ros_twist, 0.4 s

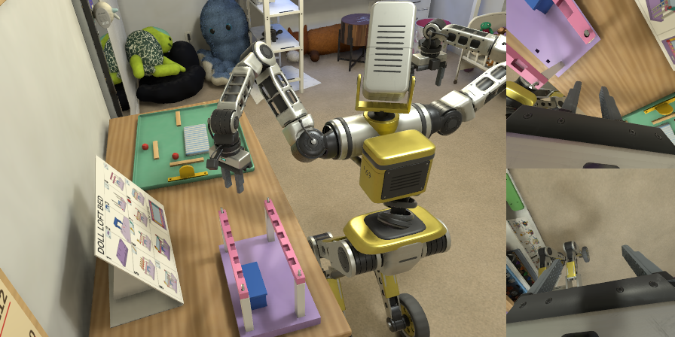R 320 -338 221, 0 0 -100, 0 -100 0, 110. L -4 465 204, -1 -1 -100, 80 60 -2, 34. Base. Camera -880 575 913, 79 -15 -60, -25 -97 -8

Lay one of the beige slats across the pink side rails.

right_twist: {linear: {x: 0.000, y: 0.000, z: 0.000}, angular: {x: 0.00, y: 0.00, z: 0.00}}
right_gripper: {position: 0.110}
left_twist: {linear: {x: 0.255, y: 0.046, z: -0.072}, angular: {x: 0.00, y: 0.00, z: -1.24}}
left_gripper: {position: 0.034}
cmd_vel: {linear: {x: 0.000, y: 0.000}, angular: {z: 0.000}}
